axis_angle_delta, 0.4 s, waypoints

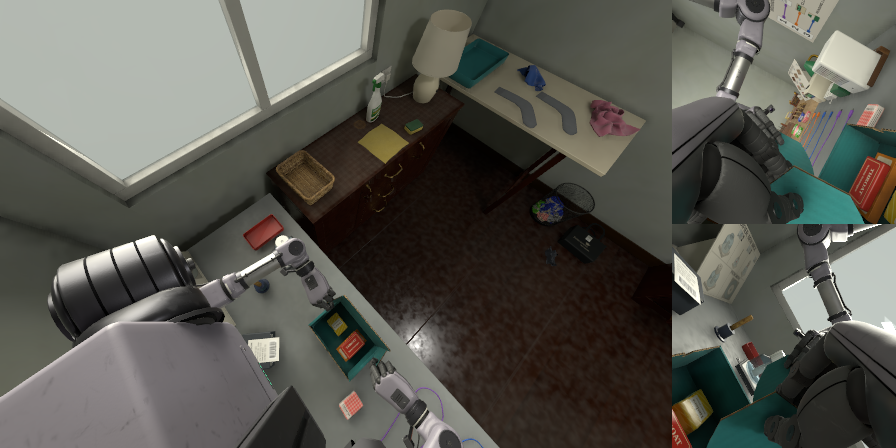R 218 -126 195, 23 58 -78, -38 79 47, 0, tips 16 37 123, 21 51 125, 5 53 123, -12 42 56, -28 40 51. L 218 111 195, 23 -58 -78, 38 79 -47, 0, tips 16 -37 123, 21 -50 125, 5 -53 123, -12 -42 57, -27 -39 53. Base. Camera 198 46 1011, 26 31 -91, 77 -64 0

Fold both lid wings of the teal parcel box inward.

right position: -1.6 2.0 -1.0; rotation: 0.36 -0.27 -0.89 13.0; thumb: 0.2 1.9 -0.8; index: -0.1 -1.6 -0.8; middle: 0.0 -0.4 -0.2; ring: 0.0 0.1 0.0; little: 0.0 0.0 0.0
left position: -1.6 -1.9 -1.0; rotation: -0.34 -0.27 0.90 13.0; thumb: 0.2 -2.1 -0.8; index: -0.1 1.5 -0.7; middle: 0.0 0.1 0.0; ring: 0.0 -0.1 -0.1; little: 0.0 -0.1 -0.2
base: 0.0 0.0 0.0
